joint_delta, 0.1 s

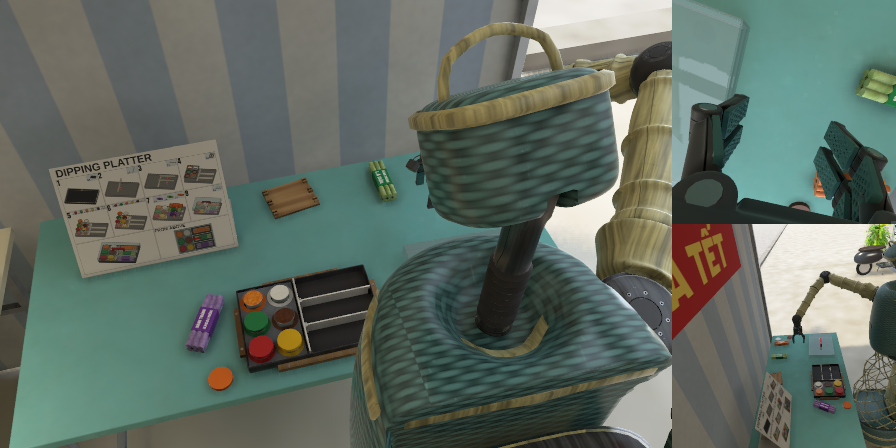R joints 107 37 49 99 100 58 -37, 758 -200 933, 0 1 -100, 100 3 0, 80. Torso joints 767. Base. Camera -292 244 2039, 66 -12 -74, -21 -98 -3

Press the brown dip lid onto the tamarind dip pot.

R494532501456511514427500 T499 B500500500
